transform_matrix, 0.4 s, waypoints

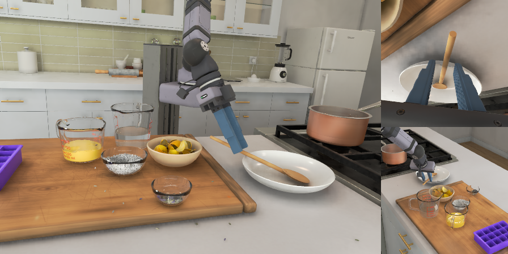R 419 -402 57, 55 -3 -84, 1 100 -3, 34. Camera 630 -1089 303, -44 85 -27, 88 48 6
matrix: -0.836 0.008 0.549 0.419 -0.008 1.000 -0.028 -0.402 -0.549 -0.028 -0.835 0.057; gripper: 0.034

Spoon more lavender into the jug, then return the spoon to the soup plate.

matrix: -0.836 0.009 0.549 0.419 -0.008 1.000 -0.028 -0.402 -0.549 -0.028 -0.835 0.057; gripper: 0.018
